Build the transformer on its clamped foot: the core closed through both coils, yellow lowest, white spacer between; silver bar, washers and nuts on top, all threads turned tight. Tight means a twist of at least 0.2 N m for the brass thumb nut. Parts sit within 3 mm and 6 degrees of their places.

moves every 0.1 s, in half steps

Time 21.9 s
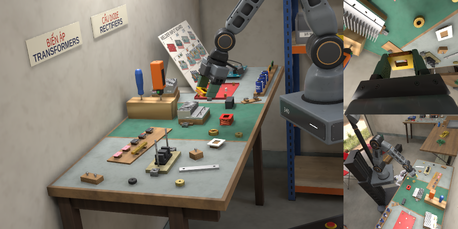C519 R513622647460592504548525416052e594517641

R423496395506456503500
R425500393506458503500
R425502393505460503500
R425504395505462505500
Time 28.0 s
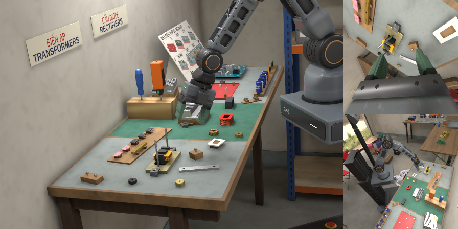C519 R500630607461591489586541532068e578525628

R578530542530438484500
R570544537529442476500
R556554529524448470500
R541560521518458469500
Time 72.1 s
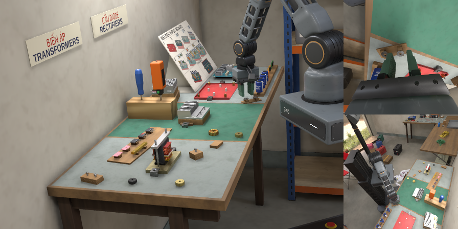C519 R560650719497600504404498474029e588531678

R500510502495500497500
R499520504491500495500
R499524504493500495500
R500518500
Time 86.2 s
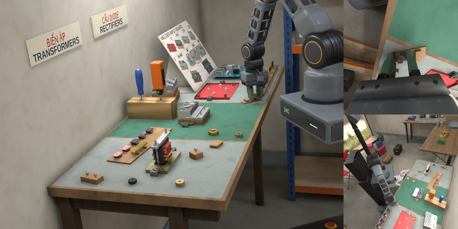C519 R569656721500600500403500474029e590533683

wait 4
R500500500500500500494
hold
hold
R498474500502498502500
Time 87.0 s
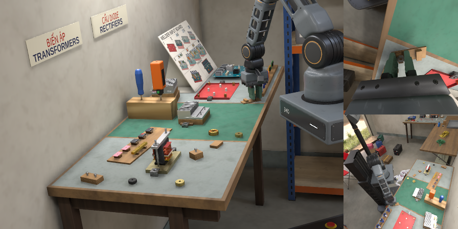C519 R569655721500600500404500474019e590533683

R496446499506496503500
R484420484520490511500
R469410466531486520500
R450418444532480524500
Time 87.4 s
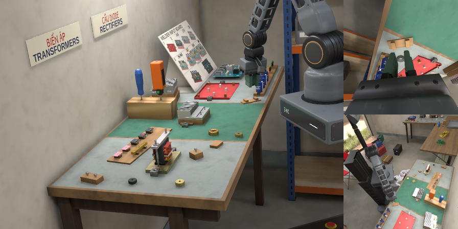C519 R565638716489598516406495466019e596523669

R435436426527476523500
R428454413516474516500
R426466403505470509500
R424476401499468506500
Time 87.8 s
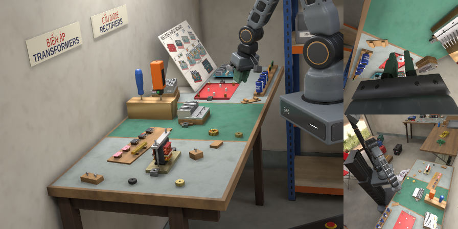C519 R552630701477594524414491450019e602517653

R422482400499466504500
R421486398499466506500
R423490397499464508500
R423492397499462506500
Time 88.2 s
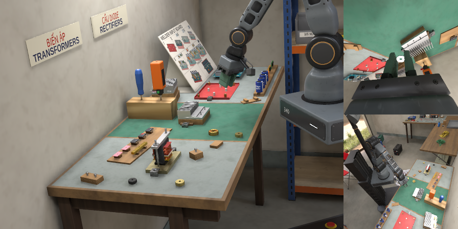C519 R534626677466593516432488428019e601516647

R421494396501462504500
R421496396501464504500
R421498396500464502500
R423500397500464502500
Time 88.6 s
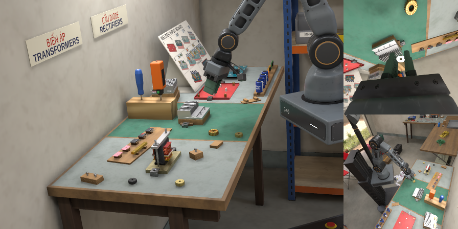C519 R519625659462592509450487414019e595517643

R423500395500464502500
R423500395501464504500
R423502397501466504500
R423504397503468504500
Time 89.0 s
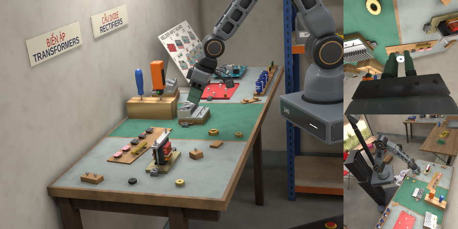C519 R501625635458591499476488404019e585521639

R423504397502470500500
R427506397504472487500
R430510401506474473500
R438514412509478460500
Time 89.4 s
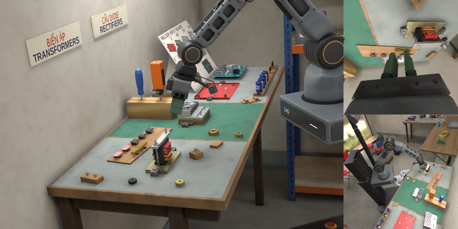C519 R488625616468594495493492401019e571529631

R449516424510484454500
R464518444508490458500
R476522461508492467500
R489522479504496481500
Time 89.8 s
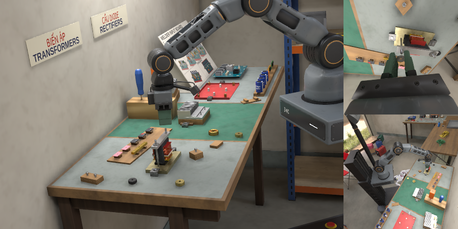C519 R479630603499600500501500400019e556545623

R497522494
R500512502500500500500
R500504502
hold
hold
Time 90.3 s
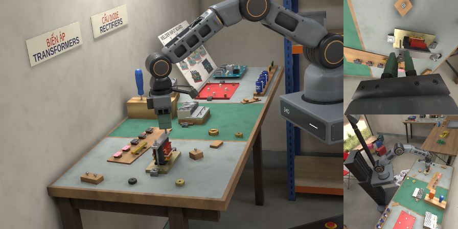C519 R479632603500600500501500400019e554548622

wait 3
R500502500
R498506500
R498508500
R500506502
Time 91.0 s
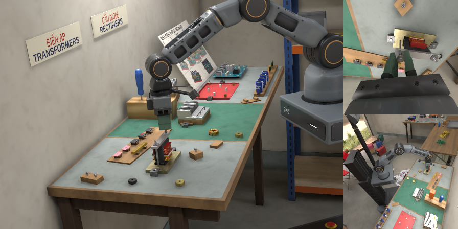C519 R479633603500600500501500400019e553548622

R500508502
R500510500
R500512500
R500516500
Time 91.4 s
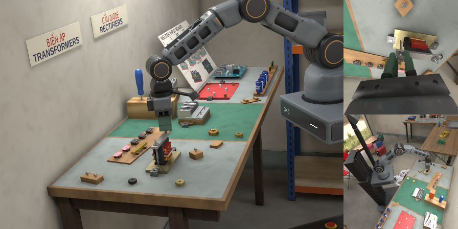C519 R479634603500600500501500400019e553549622

R498514500
R500510500
R500508498
R500506498
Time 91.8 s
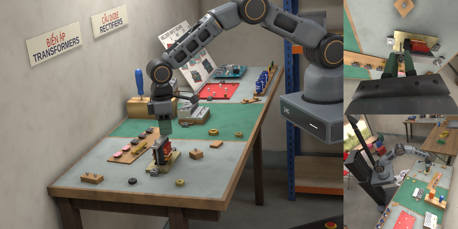C519 R479637603500600500501500400019e553550622

hold
hold
R498502500500500500510
hold
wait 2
